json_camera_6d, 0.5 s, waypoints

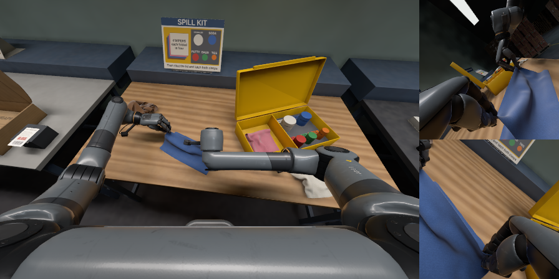R 7 54 663, -2 68 73, 21 -72 67, 0, tips 16 38 124, 24 49 124, 6 47 124, -14 43 56. L -220 -46 732, 55 46 70, -83 34 44, 0, tips 16 -42 125, 24 -53 126, 6 -48 125, -14 -43 56. Base. Head 0 55. Camera 660, 0 -57 -82
{"right": {"position": [0.007, 0.054, 0.663], "rotation": [-0.978, -0.168, 0.123, 0.206, -0.715, 0.668], "gripper": 0.000, "thumb": [0.016, 0.038, 0.124], "index": [0.024, 0.049, 0.124], "middle": [0.006, 0.047, 0.124], "ring": [-0.014, 0.043, 0.056]}, "left": {"position": [-0.220, -0.046, 0.732], "rotation": [0.035, 0.823, -0.567, -0.832, 0.338, 0.440], "gripper": 0.000, "thumb": [0.016, -0.042, 0.125], "index": [0.024, -0.053, 0.126], "middle": [0.006, -0.048, 0.125], "ring": [-0.014, -0.043, 0.056]}, "base": [0.000, 0.000, 0.000], "head": [0.001, 0.961]}

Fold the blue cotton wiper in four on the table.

{"right": {"position": [0.023, 0.054, 0.708], "rotation": [-0.968, -0.205, 0.148, 0.247, -0.642, 0.726], "gripper": 0.000, "thumb": [0.019, 0.057, 0.117], "index": [0.023, 0.039, 0.120], "middle": [0.006, 0.039, 0.120], "ring": [-0.013, 0.042, 0.056]}, "left": {"position": [-0.206, -0.047, 0.774], "rotation": [0.093, 0.817, -0.569, -0.862, 0.352, 0.365], "gripper": 0.000, "thumb": [0.019, -0.063, 0.117], "index": [0.023, -0.042, 0.121], "middle": [0.006, -0.039, 0.120], "ring": [-0.013, -0.042, 0.056]}, "base": [0.000, 0.000, 0.000], "head": [0.001, 0.961]}
